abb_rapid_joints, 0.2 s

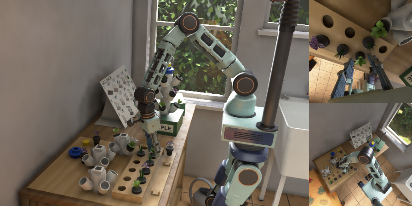R joints -4 46 31 111 -35 46 15, 388 180 77, -15 -14 -98, 67 -75 0, 54. Torso joints 438. Base. Camera 131 1395 790, 20 -91 -36, -97 -23 5
MoveAbsJ [-3.9,45.5,30.9,111.0,-34.7,46.2,15.5], vmax, fine, tool0;
g_MoveTo 54.2;
Set_torso [437.9];
Set_base [0.0,0.0,0.0];

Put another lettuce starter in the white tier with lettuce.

MoveAbsJ [-4.2,46.0,30.4,111.2,-35.2,45.2,15.9], vmax, fine, tool0;
